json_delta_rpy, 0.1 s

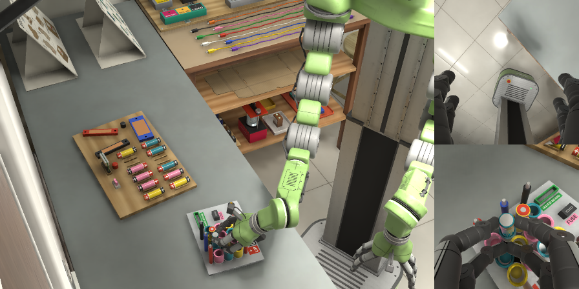R 631 -153 83, 24 -64 -73, -94 -33 -2, 15, tips 18 -15 147, 18 16 146, -18 6 143, -18 -6 143. L 491 275 160, 0 0 -100, 31 -95 0, 126, tips 18 74 147, 18 -74 147, -18 -74 147, -18 74 147. Base. Camera 1392 463 1415, -55 -46 -70, -63 78 -1

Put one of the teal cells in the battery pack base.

{"right": {"position": {"x": 0.3, "y": -0.6, "z": -2.3}, "grip": 0.00, "index": {"index_x": 0.0, "index_y": 0.1, "index_z": -0.9}}}
